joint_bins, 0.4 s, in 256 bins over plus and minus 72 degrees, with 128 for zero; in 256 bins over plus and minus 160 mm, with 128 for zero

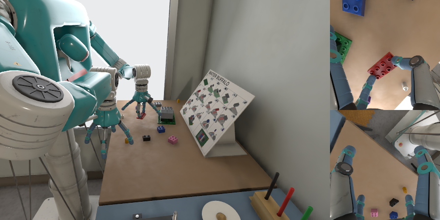R joints 49 54 -74 135 59 -87 -1, 272 -201 111, 0 1 -100, 0 100 1, 126, tips 0 -73 123, 72 0 123, 0 72 123, -72 0 123. L joints 33 23 -50 105 41 -104 140, 359 116 60, 0 0 -100, -25 -97 0, 48, tips 0 25 122, 97 0 107, 0 -36 126, -97 0 107. Torso joints 524. Base. Camera 410 -724 478, 7 90 -42, 100 -5 6

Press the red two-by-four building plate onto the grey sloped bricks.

128 128 128 128 128 128 128 255 128 128 128 128 128 128 128 128 128 128 128 128 146 141 122 127 149 134 91 68 128 128 128 128 128 128 128 128 128 128 128 128 128 128 128 128
